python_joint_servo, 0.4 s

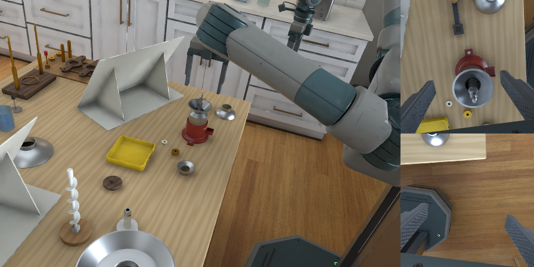R joints -19 126 19 131 115 -66 48, 419 -369 258, 0 0 -100, 0 -100 0, 128. L joints 107 5 -109 80 -70 75 -9, 637 -56 198, 1 -1 -100, -98 -21 -1, 108. Torso joints 652. Base. Camera 218 970 791, 29 -76 -59, -88 -45 14
right.servo_j([-0.326, 2.202, 0.328, 2.291, 2.004, -1.146, 0.835])
right.gripper.move(0.128)
left.servo_j([1.875, 0.089, -1.907, 1.390, -1.217, 1.316, -0.151])
left.gripper.move(0.108)
torso.move(0.652)
base.move(0.000, 0.000, 0.000)

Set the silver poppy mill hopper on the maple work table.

right.servo_j([-0.325, 2.201, 0.328, 2.289, 2.004, -1.147, 0.832])
left.servo_j([1.861, 0.152, -1.954, 1.487, -1.243, 1.269, -0.127])
